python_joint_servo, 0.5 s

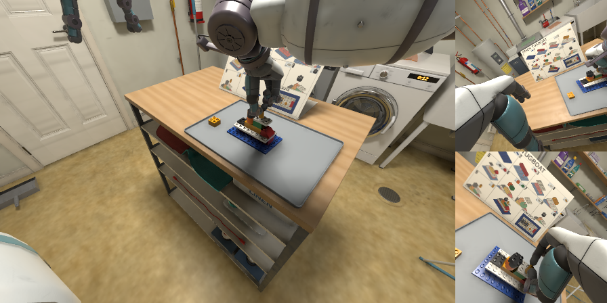R joints 147 8 -97 103 75 -99 104, 683 157 106, -3 -12 -99, 97 -26 1, 0, tips 24 42 133, 27 71 136, 9 54 85. L joints 46 90 35 118 93 -96 28, 536 496 300, 0 0 -100, -100 0 0, 119, tips 21 14 152, 30 -130 154, 6 -130 154. Torso joints 269. Camera 254 40 362, 64 35 -69, 48 -88 0
right.servo_j([2.567, 0.148, -1.694, 1.796, 1.308, -1.727, 1.819])
right.gripper.move(0.000)
right.move_thumb(0.024, 0.042, 0.133)
right.move_index(0.027, 0.071, 0.136)
right.move_middle(0.009, 0.054, 0.085)
left.servo_j([0.799, 1.562, 0.610, 2.056, 1.623, -1.682, 0.485])
left.gripper.move(0.119)
left.move_thumb(0.021, 0.014, 0.152)
left.move_index(0.030, -0.130, 0.154)
left.move_middle(0.006, -0.130, 0.154)
torso.move(0.269)

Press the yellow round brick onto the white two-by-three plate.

right.servo_j([2.546, 0.213, -1.665, 1.864, 1.265, -1.663, 1.886])
right.move_thumb(0.025, 0.048, 0.131)
right.move_index(0.028, 0.065, 0.133)
right.move_middle(0.009, 0.055, 0.081)
left.servo_j([0.799, 1.565, 0.609, 2.057, 1.623, -1.681, 0.486])
